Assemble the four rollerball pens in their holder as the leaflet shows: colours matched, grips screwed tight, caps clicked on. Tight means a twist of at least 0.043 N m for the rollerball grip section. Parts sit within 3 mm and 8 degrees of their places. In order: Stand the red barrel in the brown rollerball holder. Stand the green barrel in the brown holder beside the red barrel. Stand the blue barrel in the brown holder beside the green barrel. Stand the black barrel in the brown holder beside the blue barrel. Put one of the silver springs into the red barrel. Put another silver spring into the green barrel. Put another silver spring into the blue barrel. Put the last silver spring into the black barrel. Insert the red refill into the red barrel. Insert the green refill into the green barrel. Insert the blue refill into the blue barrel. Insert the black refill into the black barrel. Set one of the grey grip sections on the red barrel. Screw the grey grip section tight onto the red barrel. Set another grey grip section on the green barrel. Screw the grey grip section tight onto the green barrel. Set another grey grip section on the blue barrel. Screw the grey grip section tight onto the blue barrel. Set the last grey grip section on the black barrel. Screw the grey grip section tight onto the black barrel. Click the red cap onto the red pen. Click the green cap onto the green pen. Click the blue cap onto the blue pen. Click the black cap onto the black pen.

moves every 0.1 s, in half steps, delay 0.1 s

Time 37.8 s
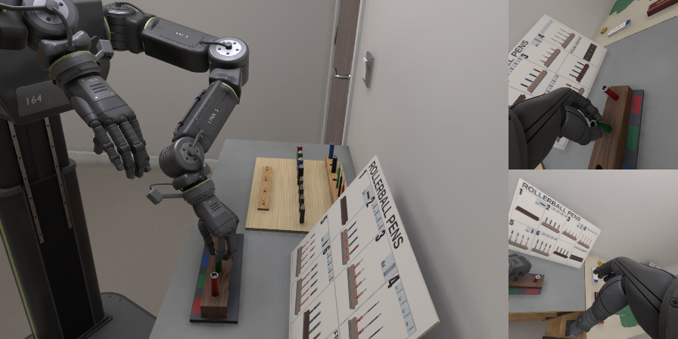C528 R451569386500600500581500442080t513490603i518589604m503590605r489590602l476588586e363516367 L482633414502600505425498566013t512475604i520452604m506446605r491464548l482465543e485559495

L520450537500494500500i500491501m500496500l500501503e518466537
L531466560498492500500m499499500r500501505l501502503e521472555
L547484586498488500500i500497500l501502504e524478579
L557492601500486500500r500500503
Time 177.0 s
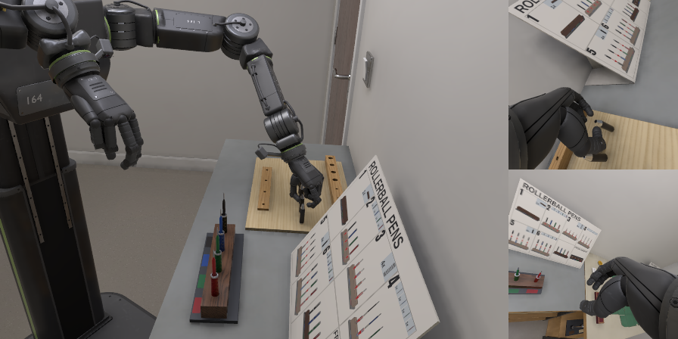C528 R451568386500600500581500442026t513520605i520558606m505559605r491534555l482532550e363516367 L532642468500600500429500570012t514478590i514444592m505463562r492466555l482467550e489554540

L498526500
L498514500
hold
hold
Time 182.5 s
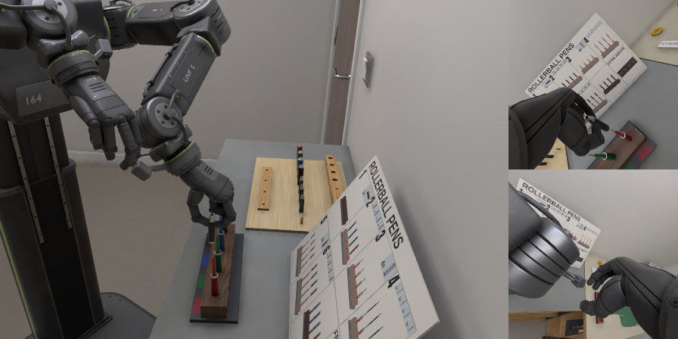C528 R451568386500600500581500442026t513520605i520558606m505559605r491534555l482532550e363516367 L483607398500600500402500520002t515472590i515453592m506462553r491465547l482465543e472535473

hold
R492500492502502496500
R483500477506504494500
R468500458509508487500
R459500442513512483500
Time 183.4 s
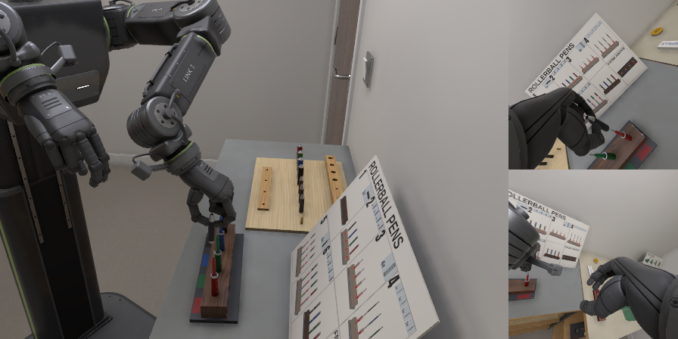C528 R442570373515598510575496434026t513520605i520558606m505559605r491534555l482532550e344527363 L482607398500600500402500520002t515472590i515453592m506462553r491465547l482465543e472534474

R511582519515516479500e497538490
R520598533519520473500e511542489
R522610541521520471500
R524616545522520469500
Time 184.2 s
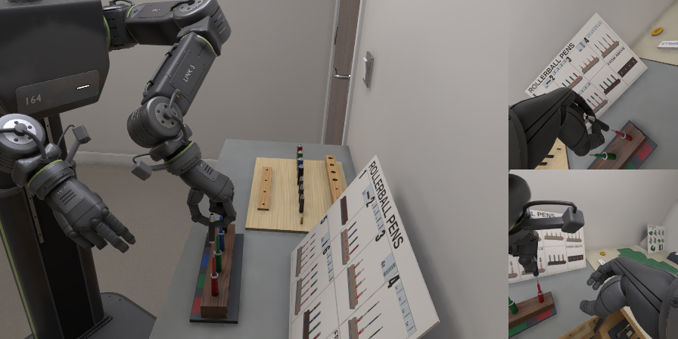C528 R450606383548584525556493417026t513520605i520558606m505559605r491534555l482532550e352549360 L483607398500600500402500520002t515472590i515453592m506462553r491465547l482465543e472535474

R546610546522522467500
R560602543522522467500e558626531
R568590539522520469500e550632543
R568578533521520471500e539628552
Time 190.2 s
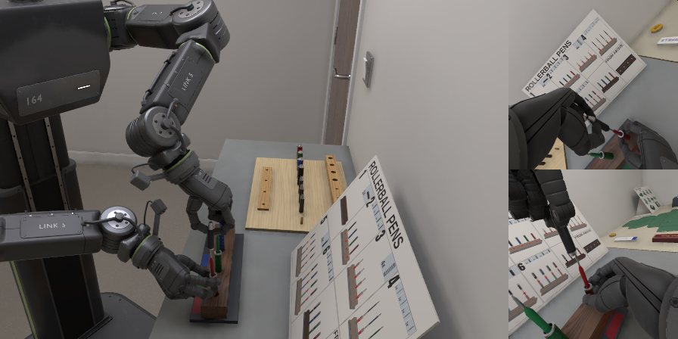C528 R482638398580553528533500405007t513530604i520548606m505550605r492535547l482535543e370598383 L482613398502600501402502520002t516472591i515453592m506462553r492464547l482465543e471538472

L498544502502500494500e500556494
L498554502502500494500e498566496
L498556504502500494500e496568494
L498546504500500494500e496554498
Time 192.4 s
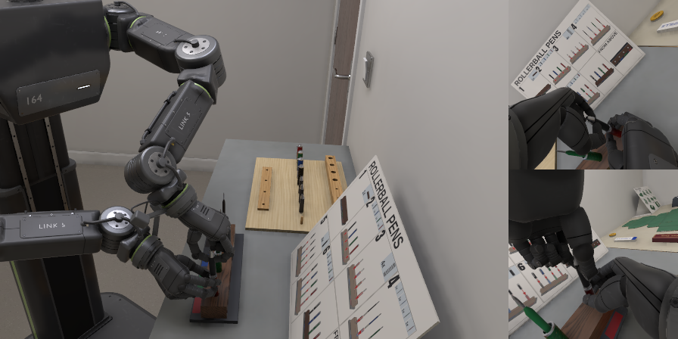C528 R481638398580553528533500405007t513530604i520549606m506551605r491536547l482535543e370598383 L482626398507600502402507520002t516473591i516454592m506462557r492465551l482466547e471555471

Lt498487495
Lt500487494i501512493m500500501
hold
Lt501486493i500512493l500500501
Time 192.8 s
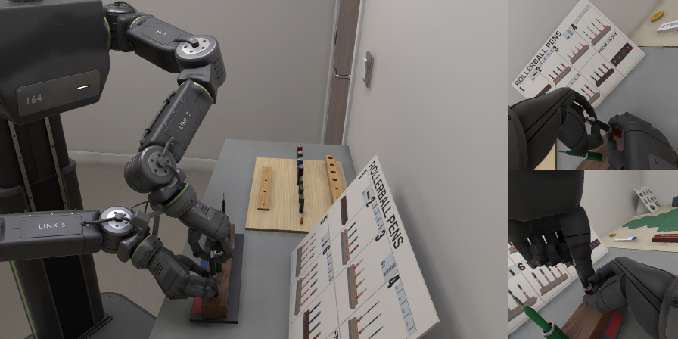C528 R481638398580553528533500405007t513530604i520549606m506551605r491536547l482535543e370598383 L482626398507600502402507520002t513472591i517454592m506462558r492465552l482466547e471555471

hold
hold
Lt502485493i498512493
Lt498498499i502502500
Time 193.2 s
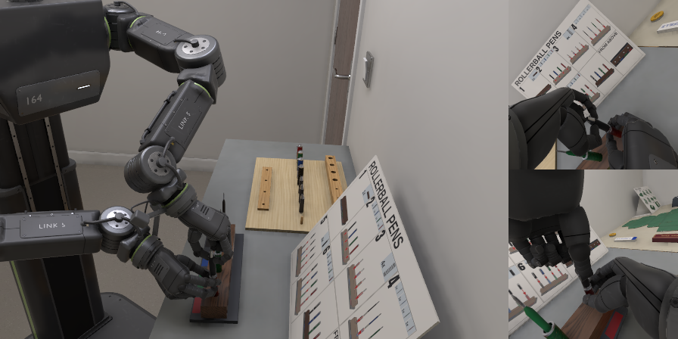C528 R481638398580553528533500405007t513530604i520549606m506551605r491536547l482535543e370598383 L482626398507600502402507520001t511472591i519454592m506462558r492465552l482466548e471555471

Lt497500499i504499500
Lt496502499i504497500
Lt498502500
Lt502502500i498496500
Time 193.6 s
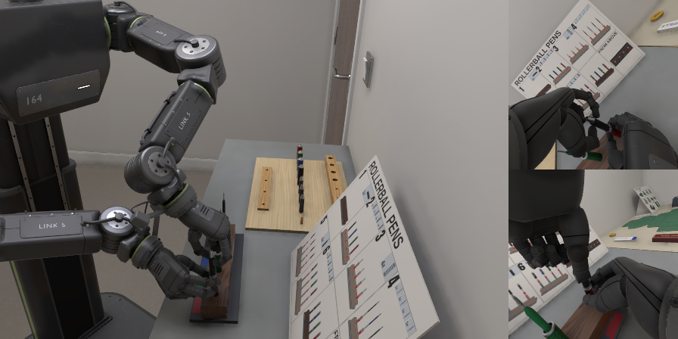C528 R481638398580553528533500405007t513530604i520549606m506551605r491536547l482535543e370598383 L483626398507600502402507520003t507473590i524453592m506462558r492465552l482466548e471555471

Lt507503500i494496500
Lt509502500i491497500
Lt507501500i494500500
Lt504496499i498506499
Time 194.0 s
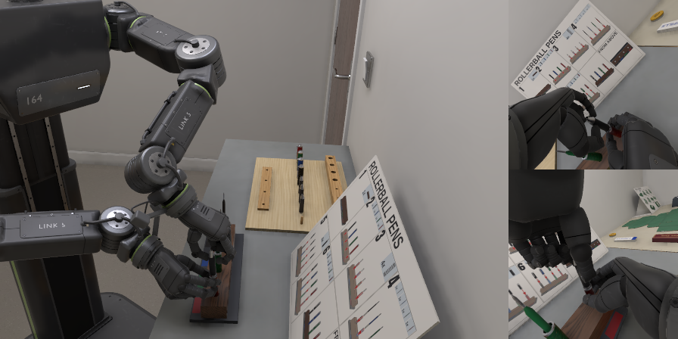C528 R481638398580553528533500405007t513530604i520549606m506551605r491536547l482535543e370598383 L482626398507600502402507520007t515475591i516449592m506462558r492465552l482466548e471555471

Lt501489497i501512496
Lt501485495i503514494
Ri498489496m499491496 Lt498487495i502512494
hold
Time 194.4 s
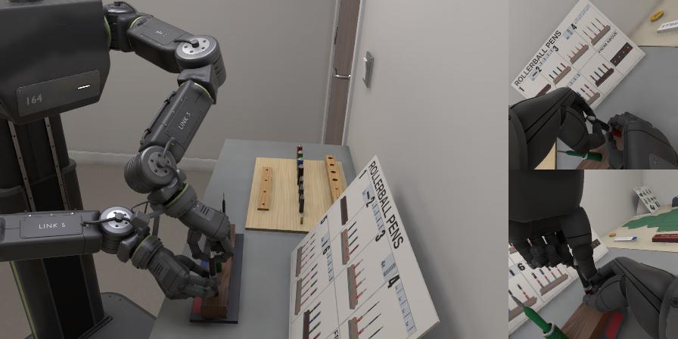C528 R481638398580553528533500405007t513530604i520549606m506551605r491536547l482535543e370598383 L482626398507600502402507520002t516473591i515454592m506462558r492465552l482466548e471555471

Li502512493
Lt500487494
hold
Lt501486493
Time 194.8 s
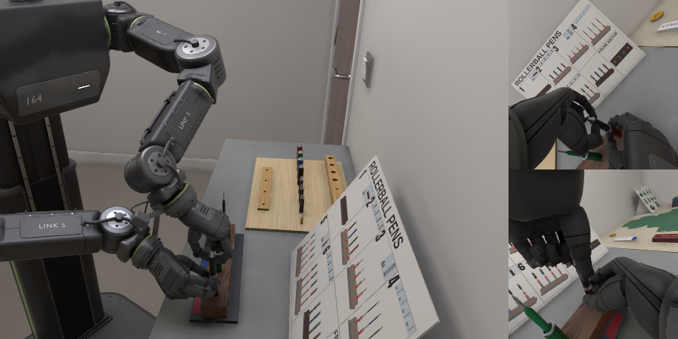C528 R481638398580553528533500405007t513530604i519549606m505551605r491536547l482535543e370598383 L482626398507600502402507520001t513472591i517454592m506462558r492465552l482466548e471555471

Li499512493
Lt502485493
Li498512493
Lt497499499i502500499
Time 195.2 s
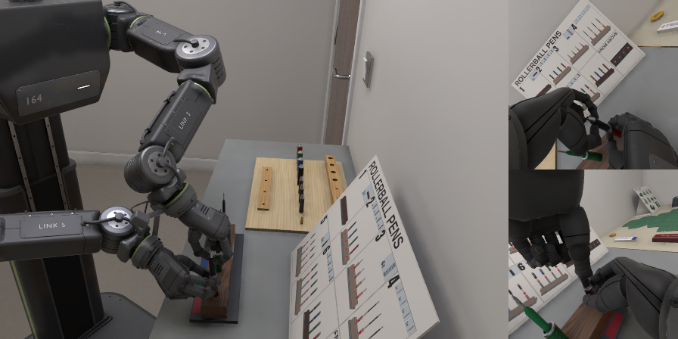C528 R481638398580553528533500405007t513530604i519549606m505551605r491536547l482535543e370598383 L482626398507600502402507520000t510471591i521455592m506462558r492465552l482466548e471555471

Lt496502499i503498499
Li503497499
Lt500503499i500496500
Lt505503500i496496501
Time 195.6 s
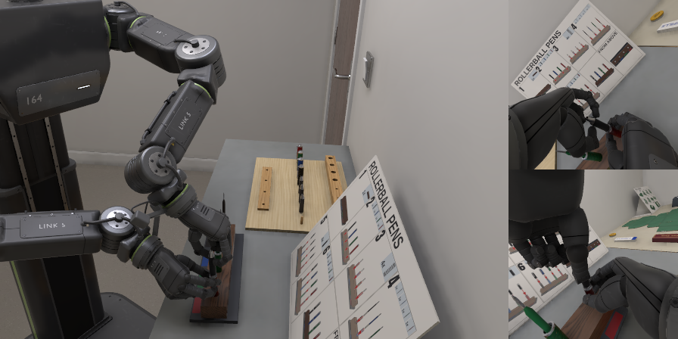C528 R482638398580553528533500405007t513530604i519548606m505551605r491536547l482535543e370598383 L483626398507600502402507520003t507473590i523452591m506462558r492465552l482466548e471555471

Lt509503500i492496500
Lt509502500i493498500
Lt505498499i496503499
Lt502491498i500510497
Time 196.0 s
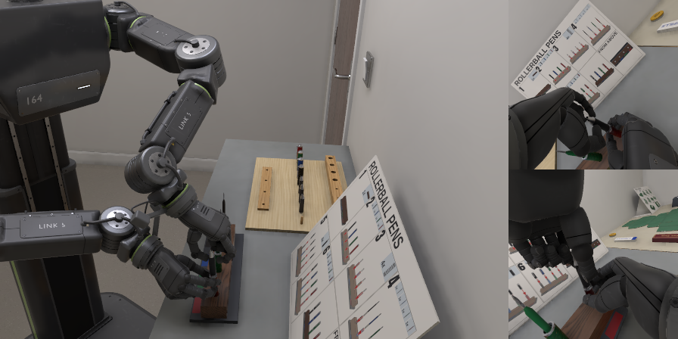C528 R481638398580553528533500405007t513530604i519549606m505551605r491536547l482535543e370598383 L483626398507600502402507520007t516476590i515449592m506462558r492465552l482466548e471555471

Lt500486496i502514495
Lt498487495i502513494
hold
Lt499487494
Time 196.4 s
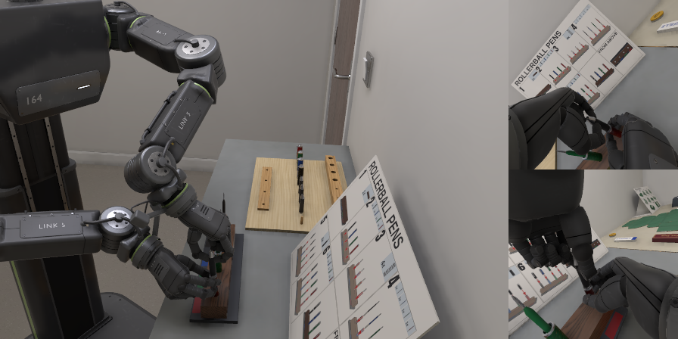C528 R481638398580553528533500405007t513530604i519549606m505551605r491536547l482535543e370598383 L482626398507600502402507520002t514473591i517454592m506462558r492465552l482466548e471555471

Lt500487494
hold
Lt501486494
Li499512493
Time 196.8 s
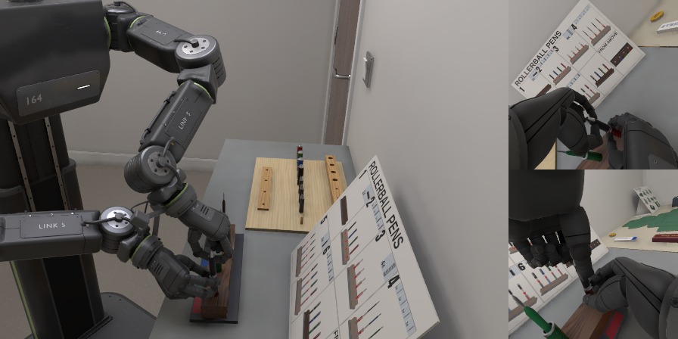C528 R481638398580553528533500405007t513530604i519549606m505551605r491536547l482535543e370598383 L482626398507600502402507520001t512472591i517454592m506462558r492465552l482466548e471555471

hold
Lt502485493
Lt498498499i502501500
Lt497501499i503498500
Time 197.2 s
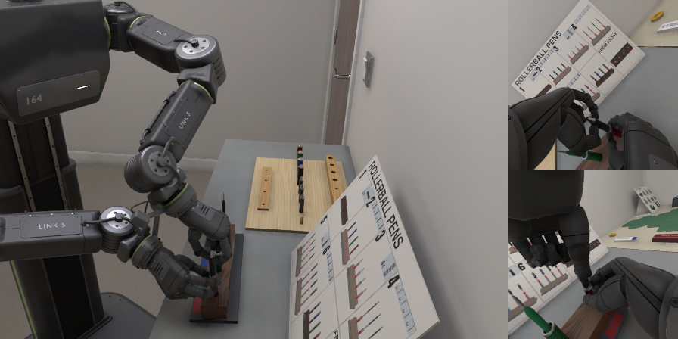C528 R481638398580553528533500405007t513530604i519549606m505551605r491536547l482535543e370598383 L482626398507600502402507520000t510471591i521455592m506462558r492465552l482466548e471555471

Lt496502499i503497500
Lt499502500i502496500
Lt503503500i497496500
Lt508503500i493496500
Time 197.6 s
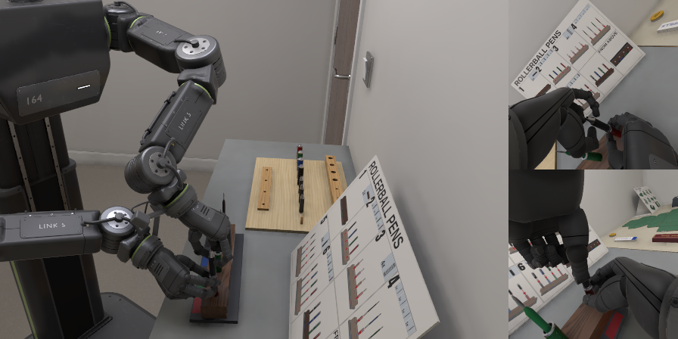C528 R481638398580553528533500405007t513530604i519548606m505551605r491536547l482535543e370598383 L483626398507600502402507520004t508473591i523451592m506462558r492465552l482466548e471555471

Lt509502500i492498500
Lt507500499i495501499
Lt503494498i499507497
Lt501488496i501513495
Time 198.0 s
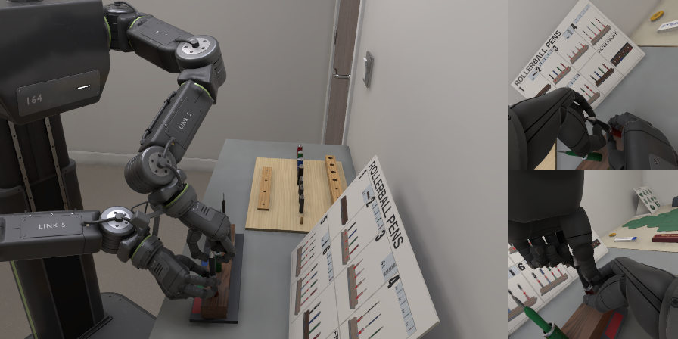C528 R481638398580553528533500405007t513530604i519549606m505551605r491536547l482535543e370598383 L482626398507600502402507520005t517475590i516451591m506462558r492465552l482466548e471555471

Lt500486495i502514494
Lt498488496
Rt500515495 Lt498487495
hold
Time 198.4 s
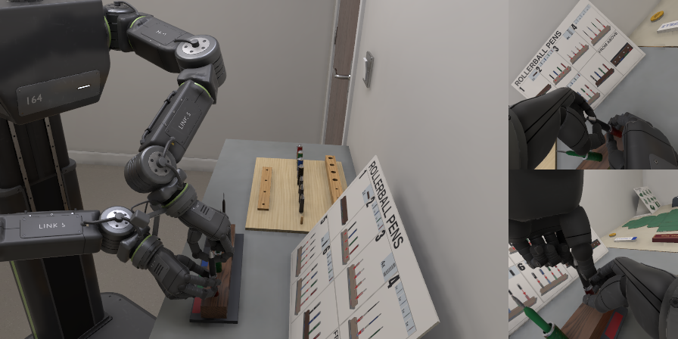C528 R481638398580553528533500405007t513530604i519549606m505551605r491536547l482535543e370598383 L482626398507600502402507520002t514473591i516454592m506462558r492465552l482466548e471555471

Li501512493
Lt501486493
Li500512493
Lt502485493
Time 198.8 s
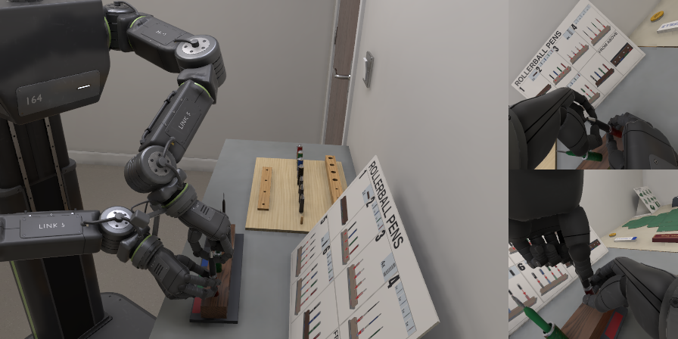C528 R481638398580553528533500405007t513529605i519548606m505551605r491536547l482535543e370598383 L482626398507600502402507520001t512472591i518454592m506462558r492465552l482466548e471555471

Li498512494
hold
Lt498499499i503500500
Lt497502499i503497500
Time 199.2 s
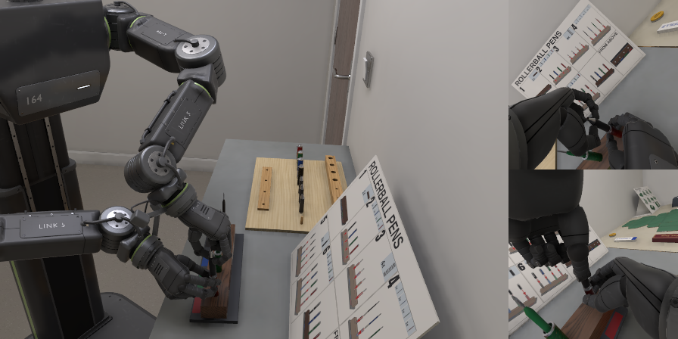C528 R481638398580553528533500405007t513529605i519548606m505550605r491536547l482535543e370598383 L482626398507600502402507520000t509471591i522456592m506462558r492465552l482466548e471555471

Li503496500
Lt501503500i499495500
Lt506503500i495496500
Lt509502500i492497500
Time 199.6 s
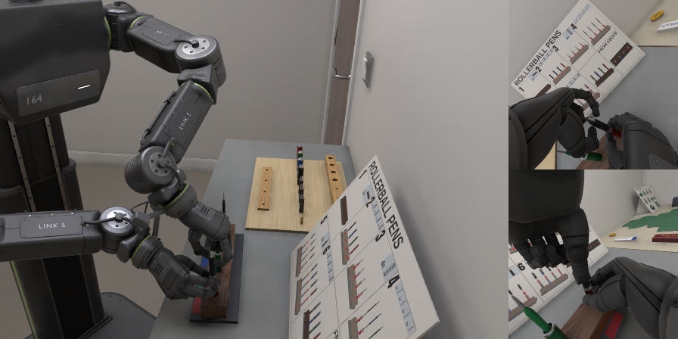C528 R481638398580553528533500405007t513529605i519548606m505550605r491536547l482535543e370598383 L483626398507600502402507520005t509474591i522451592m506462558r492465552l482466548e471555471

Lt508501500
Lt505497499i497504499
Lt502490497i500510496
Lt501486495i502514494
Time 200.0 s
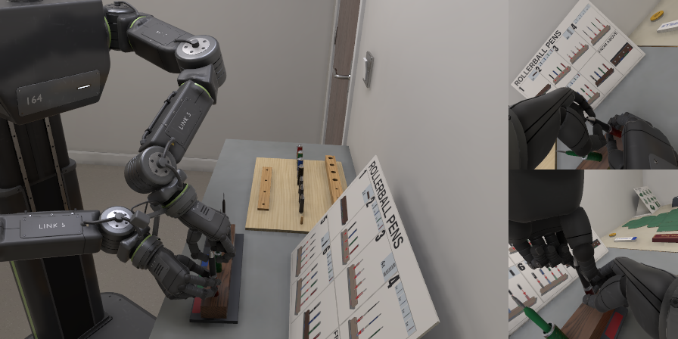C528 R481638398580553528533500405007t513529605i519548606m505550605r491536547l482535543e370598383 L482626398507600502402507520003t517474590i516453591m506462558r492465552l482466548e471555471

Lt498487495i502512494
hold
hold
Lt499487494i501512493
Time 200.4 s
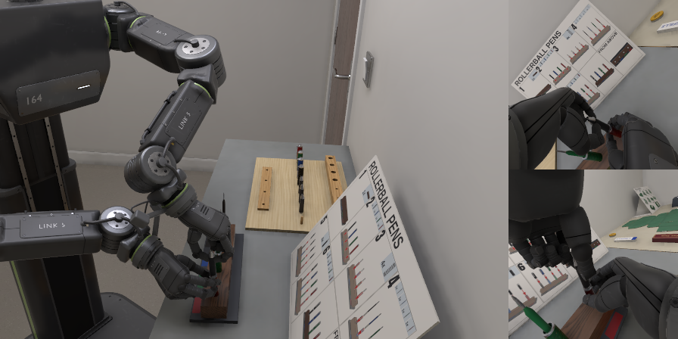C528 R481638398580553528533500405007t513529605i519548606m505550605r491536547l482535543e370598383 L482626398507600502402507520002t514473591i516454592m506462558r492465552l482466548e471555471

Lt500486494
hold
Li498512493
Lt503486493
